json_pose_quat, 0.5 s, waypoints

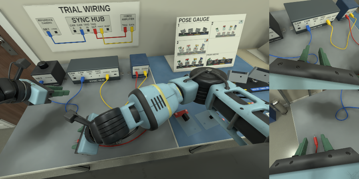R 324 175 49, 13 69 -71, 99 -17 2, 46. L 506 251 113, 55 -39 -73, -58 -81 0, 32. Base. Head -8 50. Camera 188 -10 460, 63 -9 -77, -14 -99 0
{"right": {"position": [0.324, 0.175, 0.049], "rotation": [0.237, -0.705, -0.599, -0.295], "gripper": 0.046}, "left": {"position": [0.506, 0.251, 0.113], "rotation": [0.111, 0.887, -0.283, 0.348], "gripper": 0.032}, "base": [0.000, 0.000, 0.000], "head": [-0.136, 0.880]}

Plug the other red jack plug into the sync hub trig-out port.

{"right": {"position": [0.325, 0.174, 0.024], "rotation": [0.242, -0.691, -0.618, -0.286], "gripper": 0.027}}
